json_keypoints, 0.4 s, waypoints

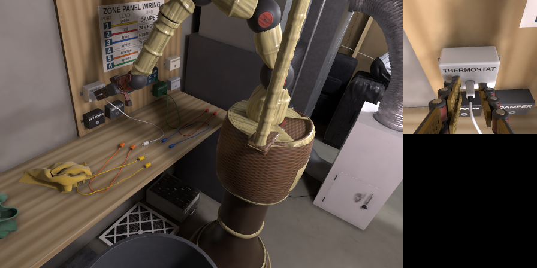R 728 268 1103, 83 -2 -56, -3 -100 0, 28. Base. Camera -228 1006 1738, 39 -72 -58, -83 -55 12
{"arm": {"points": [629.4, 270.6, 1170.4, 729.1, 291.6, 1102.6, 727.8, 243.8, 1102.8]}, "base": [0.0, 0.0, 0.000]}

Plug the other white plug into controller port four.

{"arm": {"points": [545.5, 243.5, 1189.8, 637.0, 287.6, 1121.5, 647.3, 240.9, 1121.9]}}
